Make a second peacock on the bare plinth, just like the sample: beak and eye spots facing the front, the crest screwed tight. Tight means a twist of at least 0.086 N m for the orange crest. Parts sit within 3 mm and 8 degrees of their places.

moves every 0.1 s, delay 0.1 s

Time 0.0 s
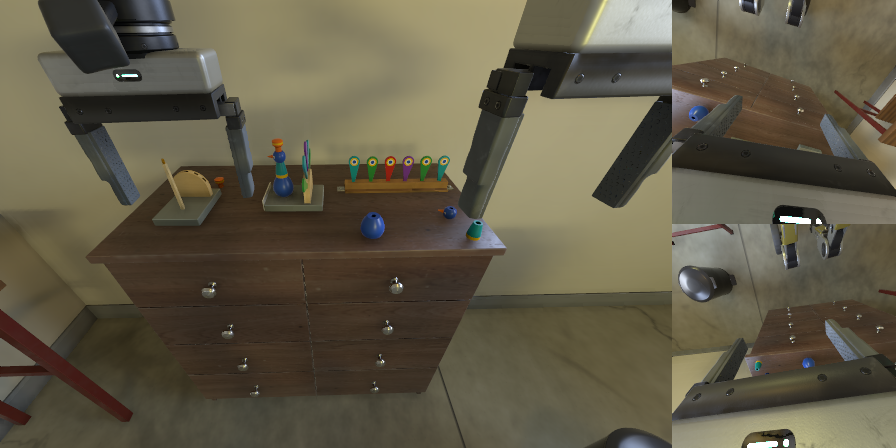C537 R542529294500600500401500489110e605508286 L462537312500600500401500489110e402505279 E493537

hold
R500497500 L500497500
R500491500e500491500 L500491500e500491500
R500483500e500482500 L500483500e500482500
R500477500e500478500 L500477500e500478500
R500475500e499478500 L500475500e501478500
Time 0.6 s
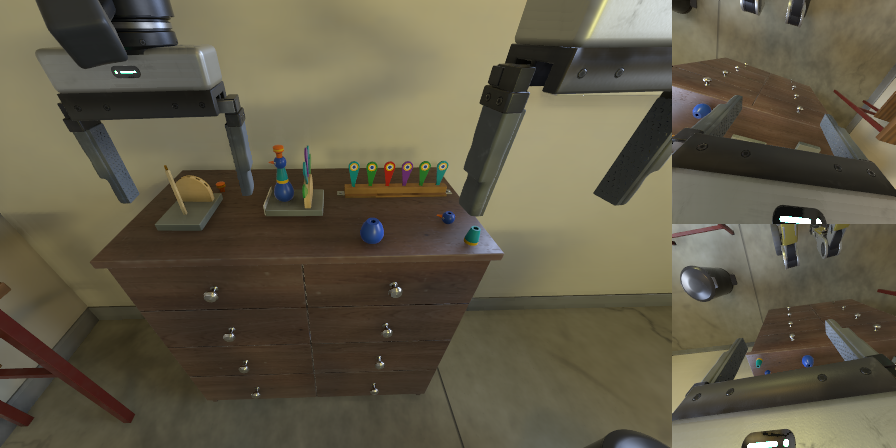C537 R542528294500600500401500489110e605507286 L462536312500600500401500489110e402505279 E493537

R500478500e499479500 L500478500e501479500
R500480500e500480500 L500480500e500480500
R500482500e500481500 L500482500e500481500
R500487500e502484500 L500487500e499483500
Re502491500
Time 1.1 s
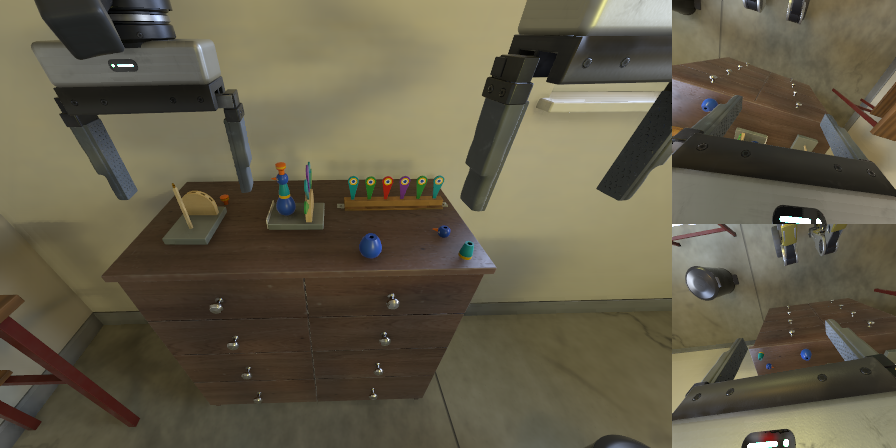C537 R542528294500600500401500489110e605507286 L462536312500600500401500489110e402504279 E493537

L500499500
hold
R500499500 L500499500
hold
B501500500
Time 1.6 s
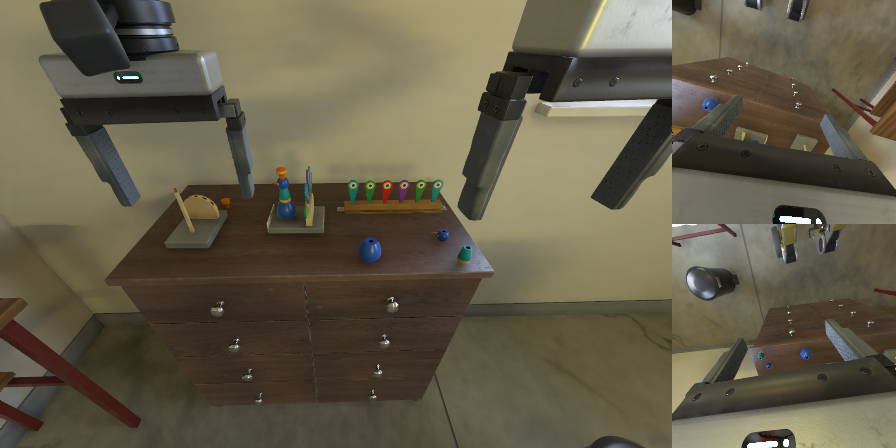C537 R542530294500600500401500489110e605508286 L462537312500600500401500489110e402505279 E493537

B509500499
B521500497
B535500494
B547500492
B555499491
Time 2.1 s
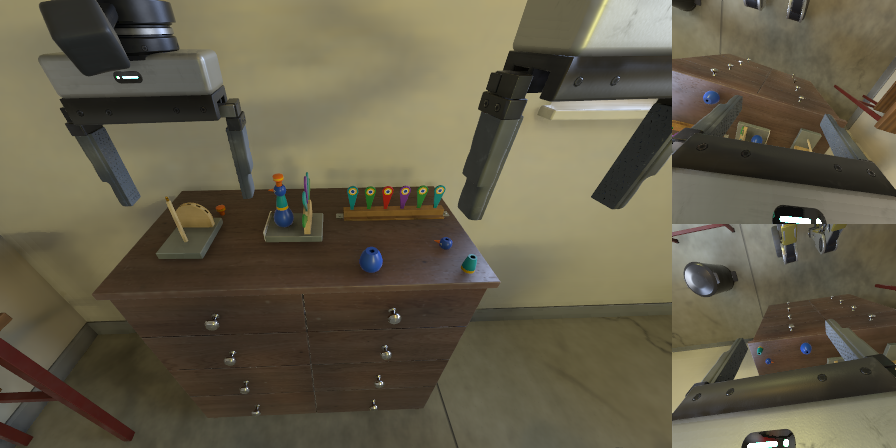C537 R542529294500600500401500489110e605508286 L462537312500600500401500489110e402505280 E493537

B559499491
B559500491
B556500491
B549500492
B538499494
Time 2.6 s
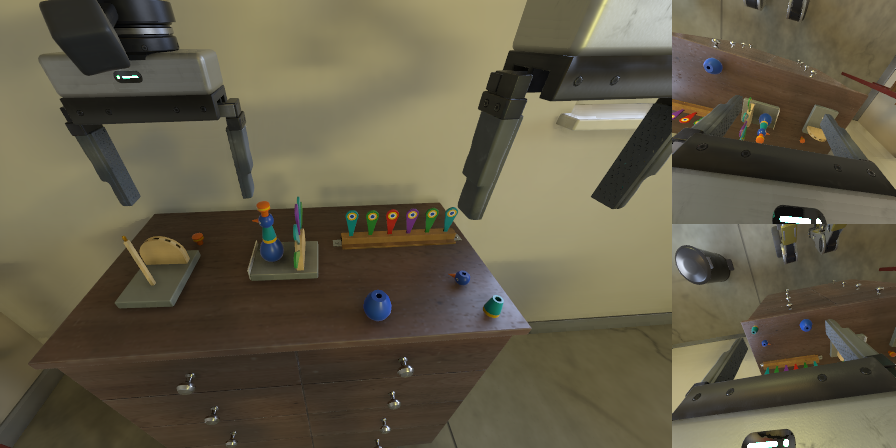C537 R542530294500600500401500489110e605508285 L462538312500600500401500489110e402505279 E493537

B526499496
B512500498
B502501496
B498500488
B499500477
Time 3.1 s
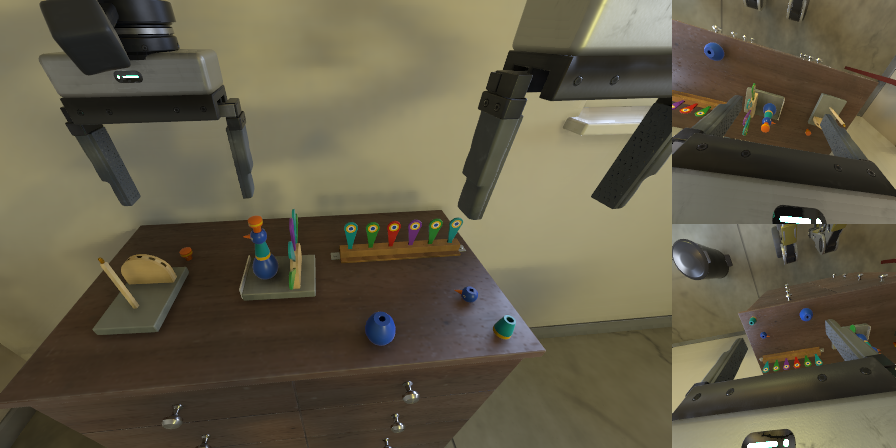C537 R542529294500600500401500489110e606508286 L462537312500600500401500489110e402505280 E493537

B500500466
B501500455
R501500499 L501500500 B501500447
B501500439
B500500433
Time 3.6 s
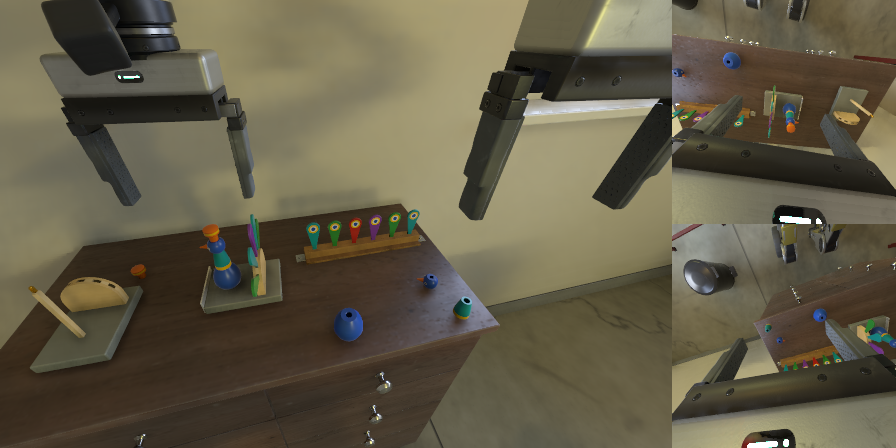C537 R542530294500600500401500489110e605508286 L462537312500600500401500489110e402505279 E493537

B500500428
B500500426
B500500424
B500500424
B500500425
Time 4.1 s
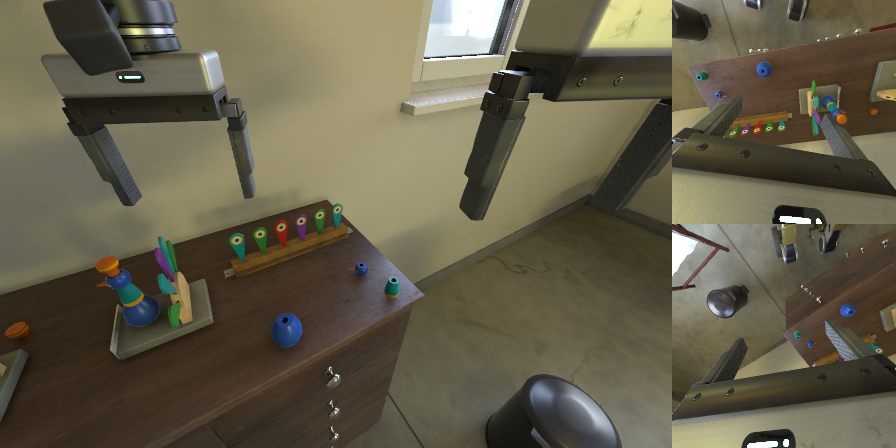C537 R542530294500600500401500489110e605508286 L462537312500600500401500489110e402505279 E493537

B500500429
B500500434
B500500440
B500500447
B500500456
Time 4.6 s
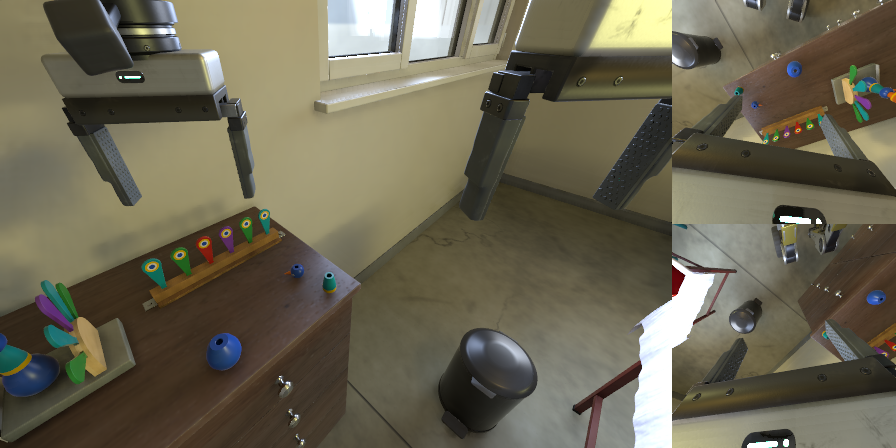C537 R542530294500600500401500489110e605508286 L462537312500600500401500489110e402505279 E493537

B500500467
L499500500 B500500477
R499500500 B500500488
L499500500
R499500501
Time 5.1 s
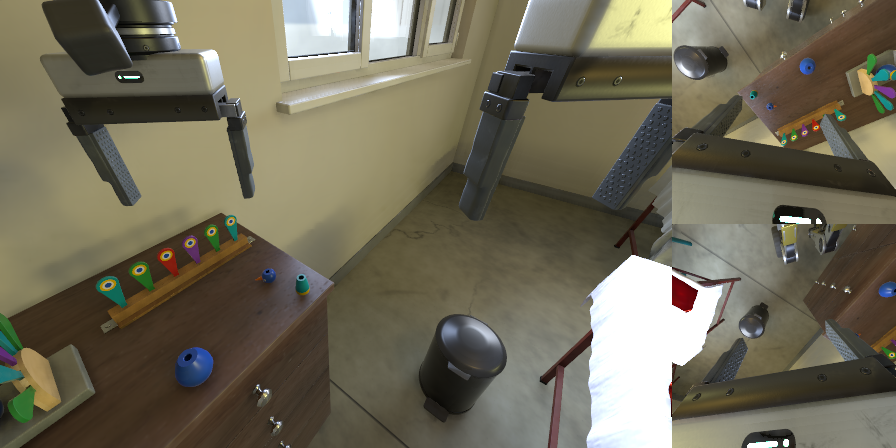C537 R542530294500600500401500489110e605508286 L462537312500600500401500489110e402505279 E493537

hold
R500500500
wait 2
E502500
E517502
E546506
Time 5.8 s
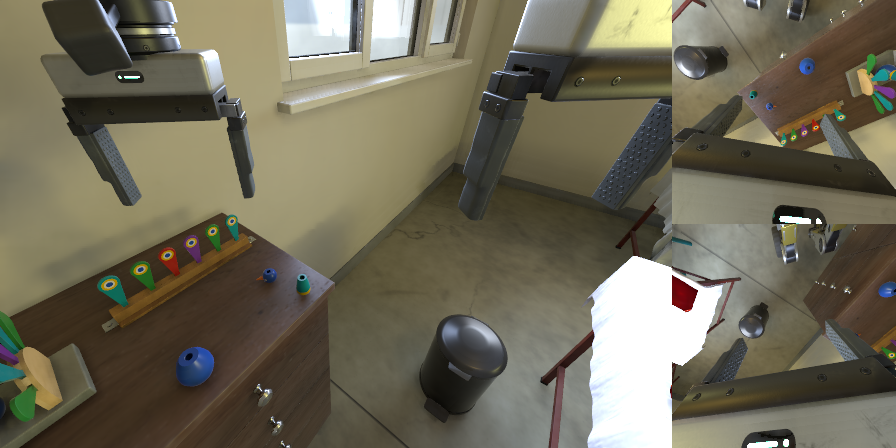C537 R543529293500600500400500491110e606508284 L464537313500600500400500491110e403505281 E494537

E580511
E609514
E627517
E630517
E617515
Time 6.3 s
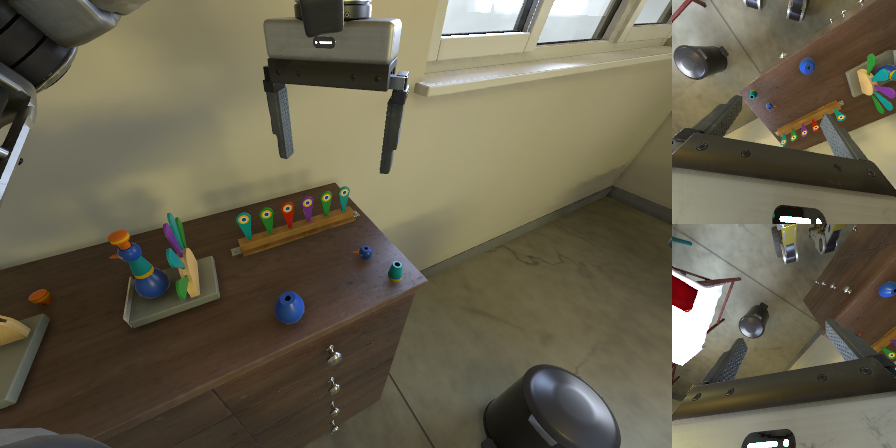C541 R571528261500600500411500546110e619506219 L514536320500600500411500546110e446503326 E526541

E590512
E554507
hold
hold
hold
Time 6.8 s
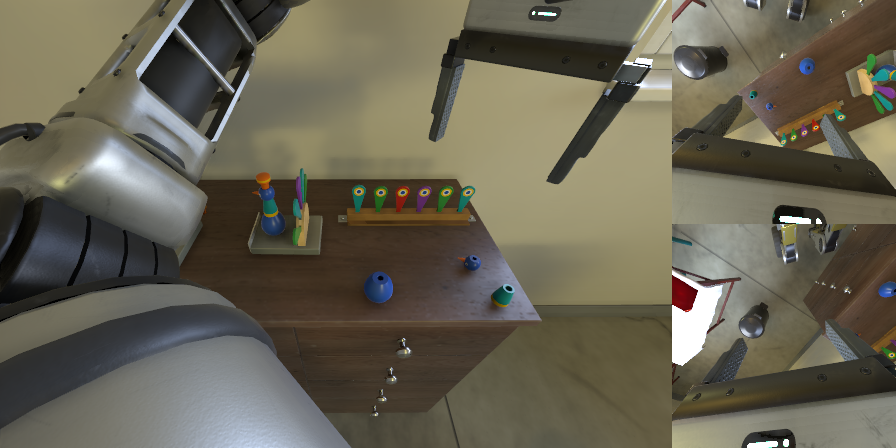C544 R577527238500600500430500571110e610506183 L542535311500600500430500571110e479502338 E544544

hold
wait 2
L494513503498493502466e491499501
L488528506495485504500e484504505
L482542509491477505500e478516510
L478553511489471506500
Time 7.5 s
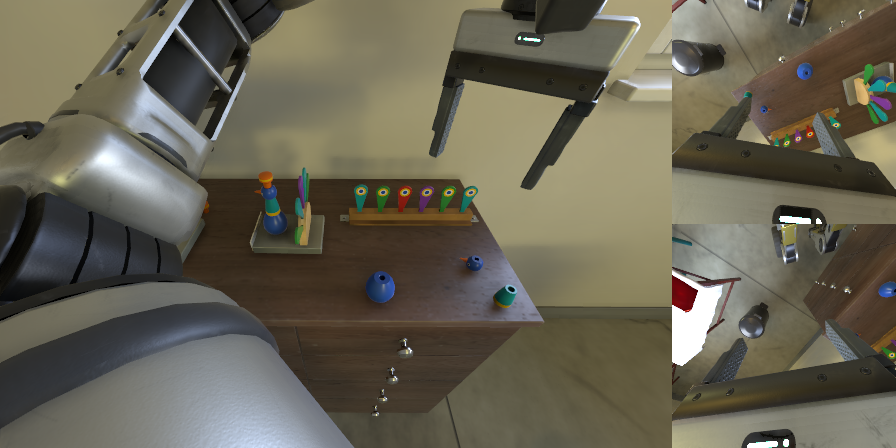C544 R577527237500600500430500571110e610506183 L538543313497600495420500559076e473506341 E545544

L477558512487468506500
L477559512486467504500
L478559512486467502500
L479557512486468501500
L481552512487471500500
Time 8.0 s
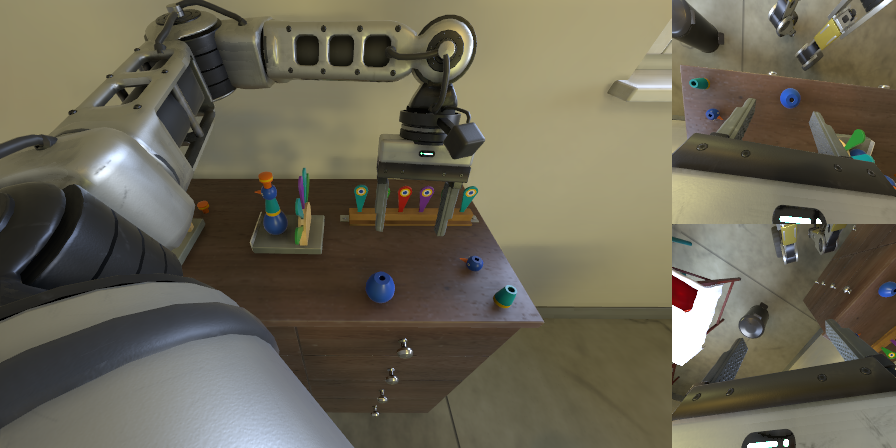C544 R577527237500600500430500571110e610506182 L526576320500594467400501501076e452525345 E545544

L483545510489475498500
L489534506493483498500
L495523501497491499500
L499512499
L500503499500499500500
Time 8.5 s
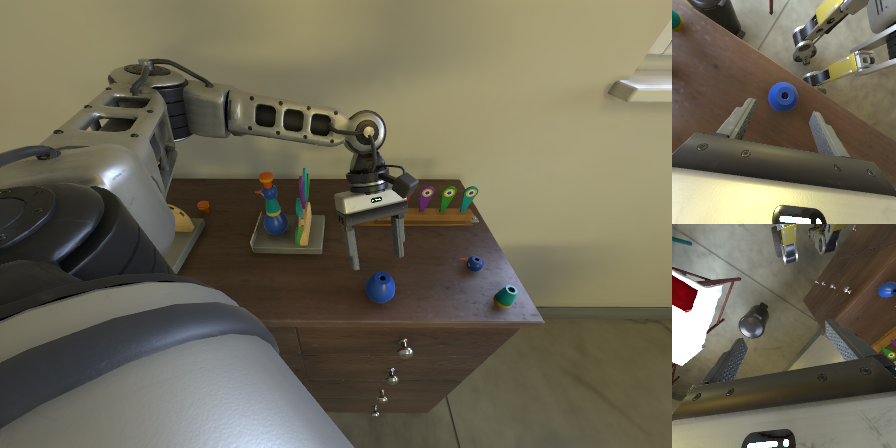C544 R577527237500600500430500571110e610506182 L520596323515588456406500467076e441533343 E545544

hold
L500499500
hold
hold
L502510496
L504520491
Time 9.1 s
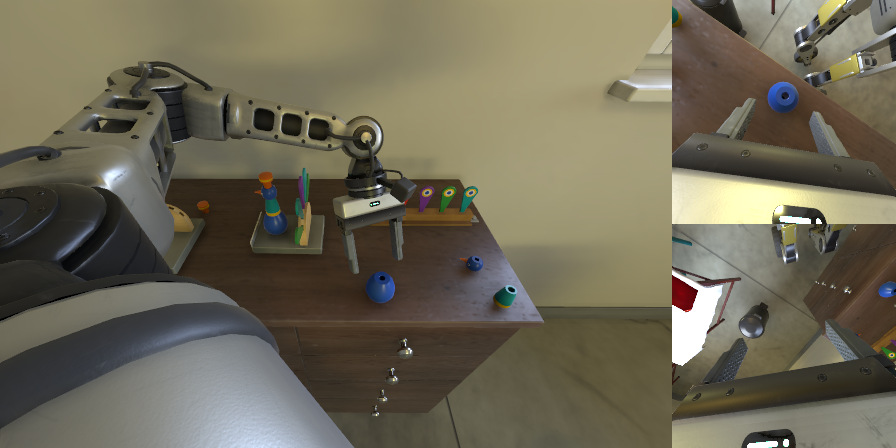C544 R577527237500600500430500571110e610506183 L520597322516588456406500467076e441534343 E545544

L504524489
L504523489
L504520490
L503515493
L502508496
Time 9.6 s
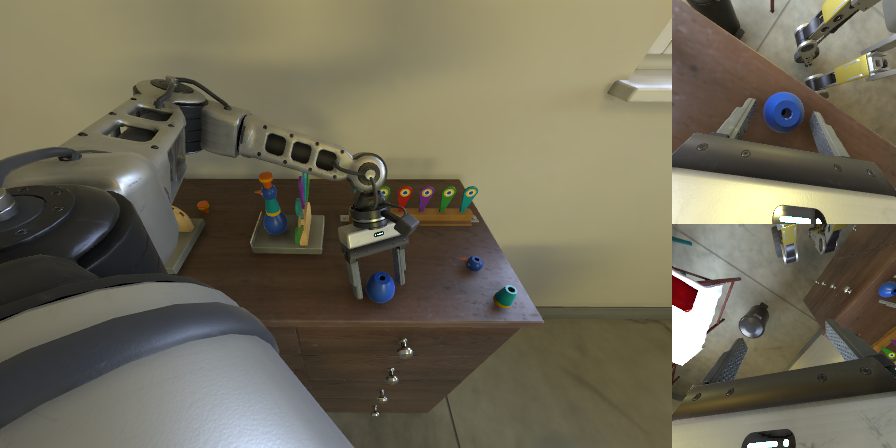C544 R577527237500600500430500571110e610506182 L522609317515588456406500467076e445538344 E545544

hold
hold
L499500501500500500460
L500500501500500500460
L500500500500500500460
L500500500500500500460
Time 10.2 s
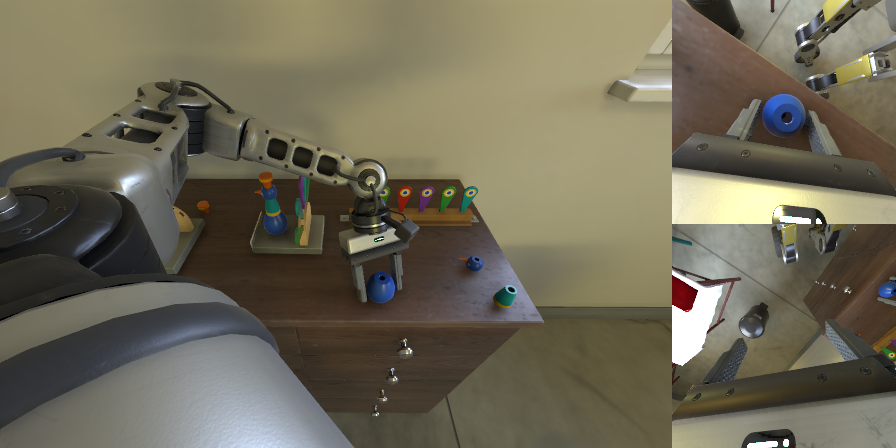C544 R577527237500600500430500571110e610506182 L522609317515588456406500467053e446538344 E545544

L500500500500500500490
L500500500500500500490
L500500500500500500490
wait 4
L499486500e497491500
L495471501500499500500
L482461503500495500500
L469455506500491500500
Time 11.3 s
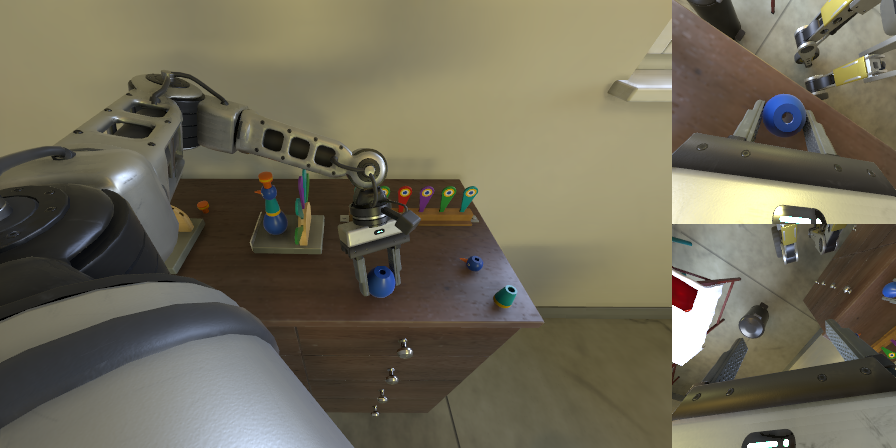C544 R577527237500600500430500571110e609506182 L519599317517588457407500463053e439533342 E545544

L462452507500489500500
L460452507499488500500
L459453508499488500500
L458454509499488501500
L454458510499488501500
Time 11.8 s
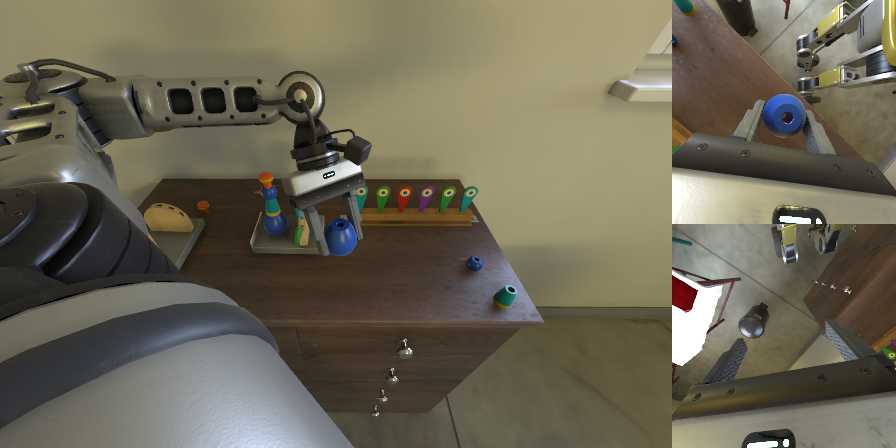C544 R577527237500600500430500571110e610506182 L499575322527588461417501445053e412532326 E545544

L451464513500488501500
L446473516500487501500e473515463
L443483519499487500500
L441492521499488500500
L440498521499488501500e481498462
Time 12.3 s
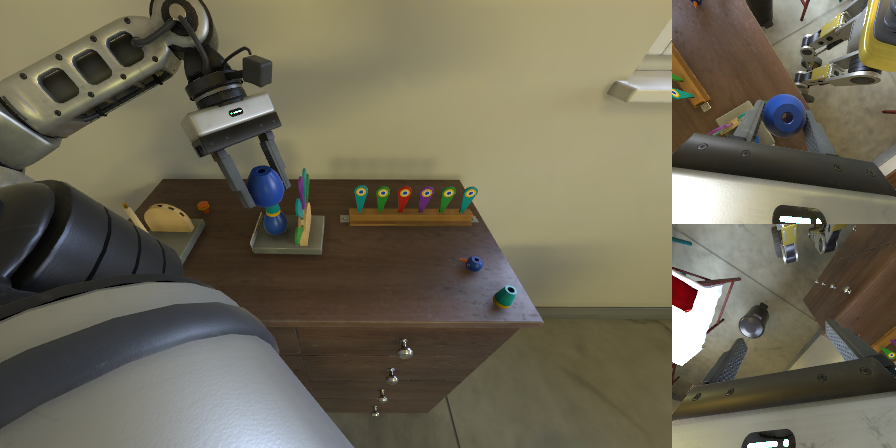C544 R577527237500600500430500571110e610506182 L470560331536588468432501426053e397539306 E545544

L439500518500488501500e482484459
Re500500500 L437500514500488501500e485474458
L436500510500487501500e489468458
L436500507500487501500e494468463
L437500505501488501500e498472471
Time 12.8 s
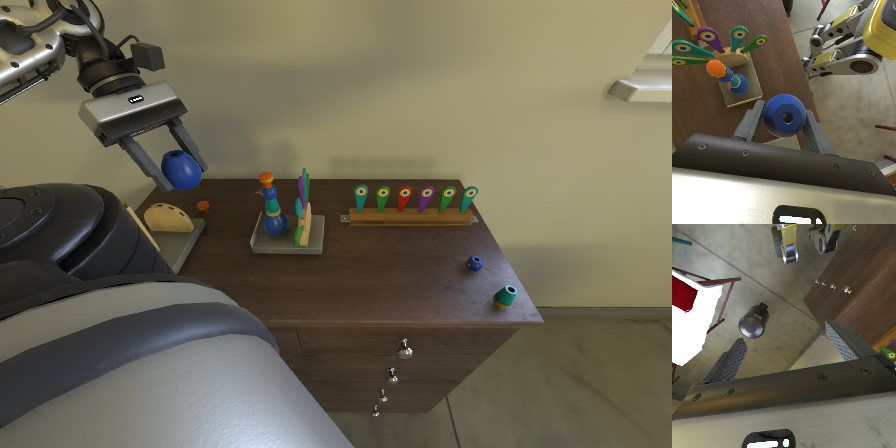C544 R577527237500600500430500571110e610506182 L436559339542588477452500412053e389526284 E545544

L439502503501489501500e500482479
L449508503500490501500
L462513503500492500500
L479518503500496500500
L492519501500498501500
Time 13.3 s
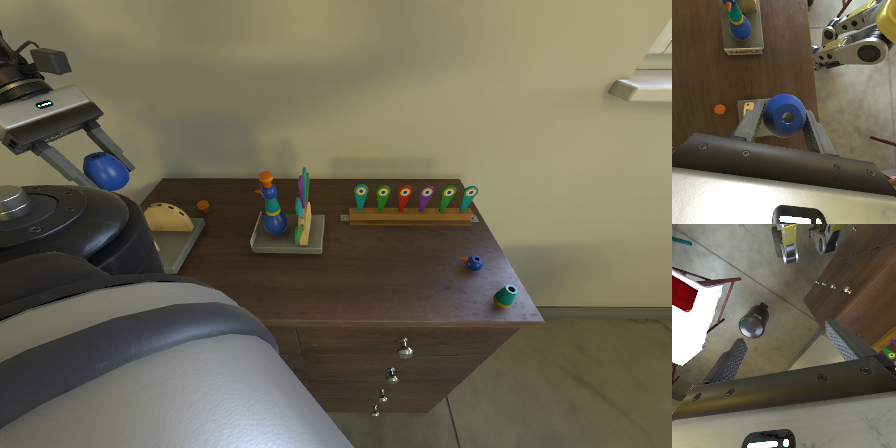C544 R577527237500600500430500571110e610505183 L409564341545588485469500405053e389522277 E545544

L499512500
L500504500
hold
hold
L500501501
L500503502
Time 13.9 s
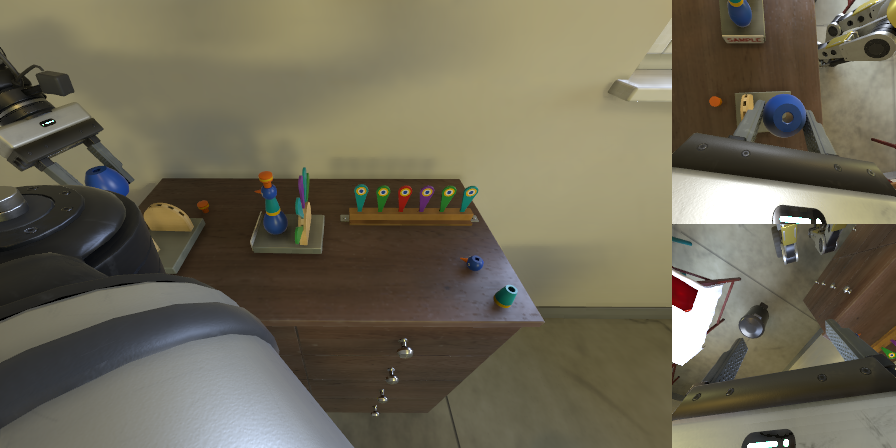C544 R577527237500600500430500571110e610505182 L408567341545588486470500405053e389523277 E545544

L500505502
L500505502500501500500
L499505502
L499505502
L500505501
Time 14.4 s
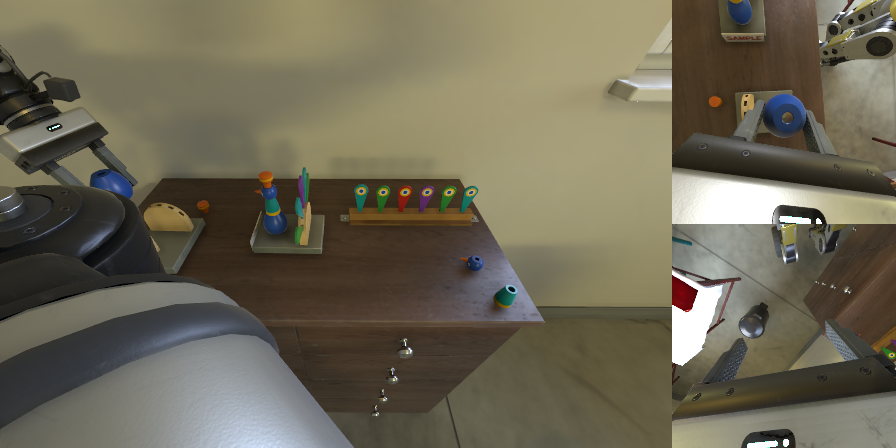C544 R577527237500600500430500571110e610505182 L408570342545588485469500405053e389524278 E545544

L500505500
L500506500
L500506500
L500505500
L500505500
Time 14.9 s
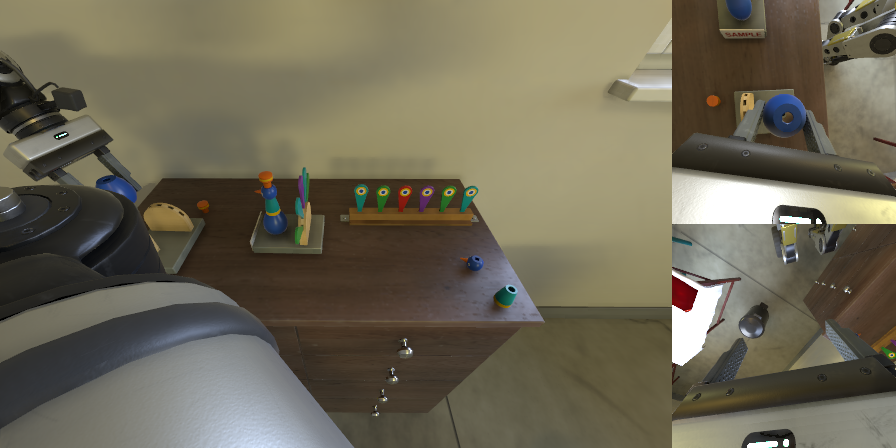C544 R577527237500600500430500571110e610505182 L408573342545588485469500405053e389525278 E545544

L500505500
L500504500
hold
hold
hold
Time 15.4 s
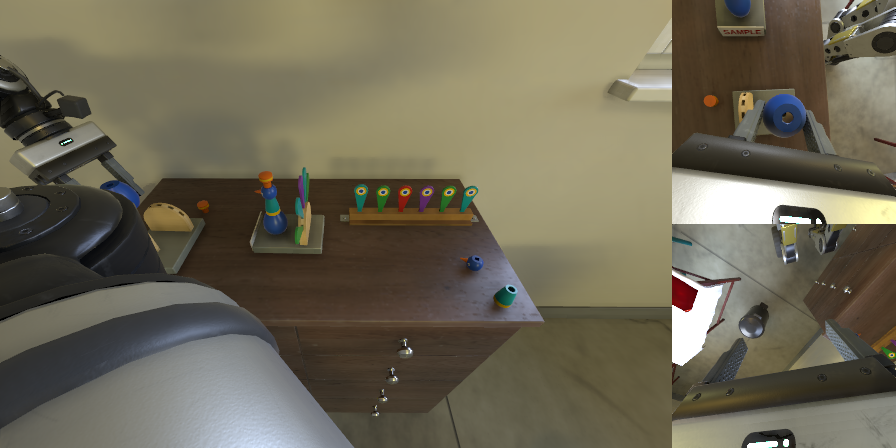C544 R577527237500600500430500571110e610505183 L408575342545588485469500405053e389525279 E545544

L500513500
L500526500
L500535501e499514503
L500540501
L499541500
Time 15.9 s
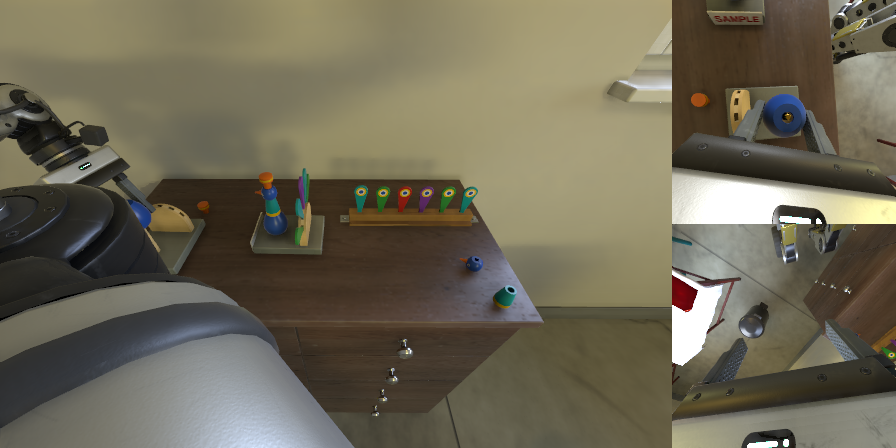C544 R577528237500600500430500571110e610506182 L408591342545588485469500405053e389531280 E545544

L499538500
L500529500
L500519500
L500509500
hold
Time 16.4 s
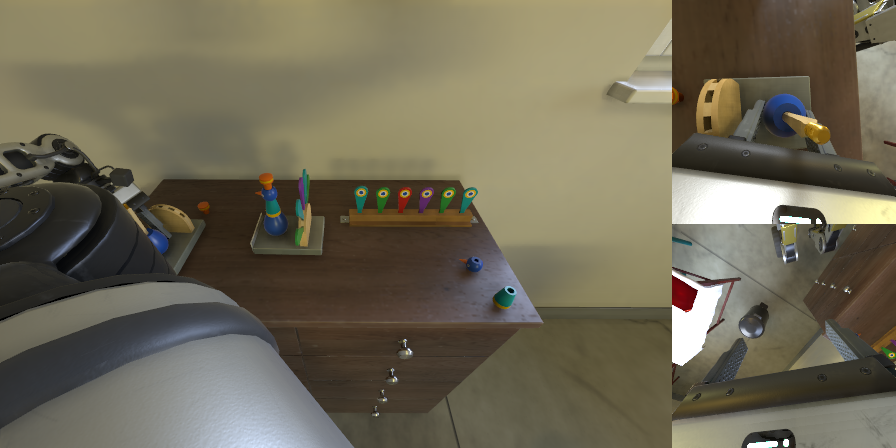C544 R577528237500600500430500571110e610506182 L408605342545588485469500405053e389535282 E545544

hold
hold
L500501500500500500514
hold
hold
hold
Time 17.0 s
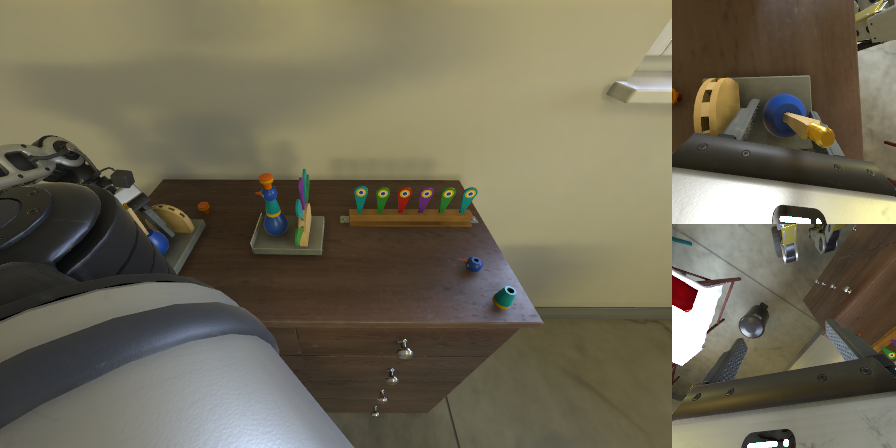C544 R577528237500600500430500571110e610506182 L408605342545588485469500405067e389535282 E545544

L500499500
hold
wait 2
L493488502
L487474504e499494500
L485464505e501492499
